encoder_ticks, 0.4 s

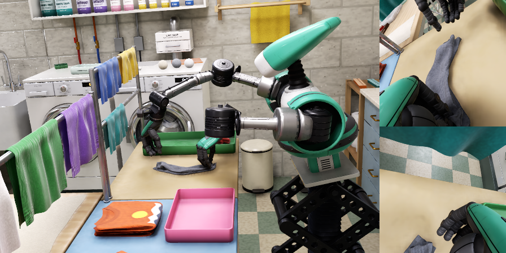R joints 121 25 -117 74 95 -76 82, 618 -131 69, -27 19 -94, 76 -55 -33, 31, tips 15 24 124, 21 70 125, 4 70 126, -13 70 122, -28 72 110. L joints 107 6 -100 111 61 -98 120, 410 -84 25, 0 0 -100, -96 -27 0, 0, tips 15 -39 125, 22 -52 126, 3 -49 125, -12 -47 121, -28 -49 110. Torso joints 200. Base. Camera 369 1550 675, 6 -96 -29, -100 -4 -8
3426,2333,715,2893,3134,1184,2983,31,15,24,124,21,70,125,4,70,126,-13,70,122,-28,72,110,3263,2116,908,3306,2741,936,3417,0,15,-39,125,22,-52,126,3,-49,125,-12,-47,121,-28,-49,110,200,0,0,2048

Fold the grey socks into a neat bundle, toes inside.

3507,2445,699,3030,3076,1226,2878,31,15,24,124,21,70,126,4,70,125,-13,70,122,-28,71,109,3264,2116,909,3307,2742,935,3417,0,18,-64,115,20,-38,120,4,-43,122,-12,-47,121,-28,-49,110,199,0,0,2048
